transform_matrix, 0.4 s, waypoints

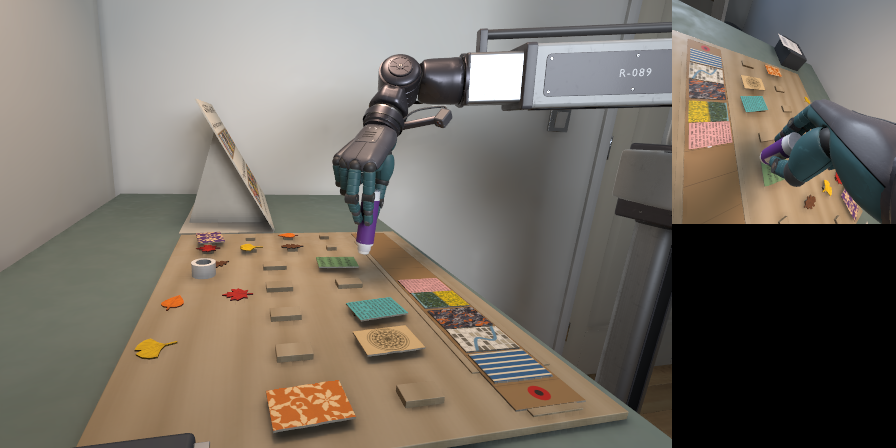R 616 -154 964, 0 0 -100, 79 61 0, 19, tips 16 28 121, 23 62 123, 6 62 123, -8 29 64, -17 31 56. Base. Camera 880 365 1100, -37 -89 -26, -93 36 5
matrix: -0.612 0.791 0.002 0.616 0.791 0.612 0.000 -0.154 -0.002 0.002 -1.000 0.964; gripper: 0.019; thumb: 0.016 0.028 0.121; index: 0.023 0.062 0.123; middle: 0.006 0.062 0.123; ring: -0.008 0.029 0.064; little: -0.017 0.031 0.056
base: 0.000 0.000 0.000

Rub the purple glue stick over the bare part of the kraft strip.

matrix: -0.779 0.627 -0.005 0.547 0.627 0.779 0.003 -0.140 0.006 -0.001 -1.000 0.957; gripper: 0.004; thumb: 0.017 0.047 0.115; index: 0.022 0.052 0.120; middle: 0.006 0.052 0.119; ring: -0.008 0.029 0.063; little: -0.017 0.031 0.058
